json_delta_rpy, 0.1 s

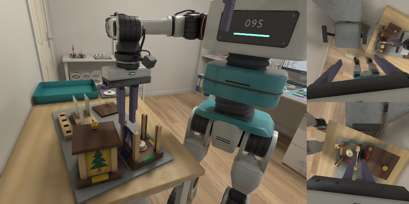R 447 -238 160, 0 0 -100, 95 -32 0, 24. L 436 60 442, 0 0 -100, 0 -100 0, 128. Base. Camera 785 76 428, -76 -50 -40, -57 82 7

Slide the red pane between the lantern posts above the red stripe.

{"right": {"position": {"x": -0.5, "y": -21.6, "z": 2.2}, "rotation": {"roll": 0.0, "pitch": -0.1, "yaw": -0.3}}}
